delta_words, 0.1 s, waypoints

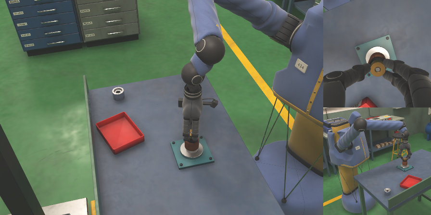R 73 908 897, 0 100 0, -17 0 -98, 27, tips 0 -26 175, 15 23 177, -15 24 177. Base. Camera 1886, -3 66 75, 100 5 0

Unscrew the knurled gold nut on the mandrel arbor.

R left 2 up 1 ccw 46 close 15t500527488i500479492m500478492 B500500500
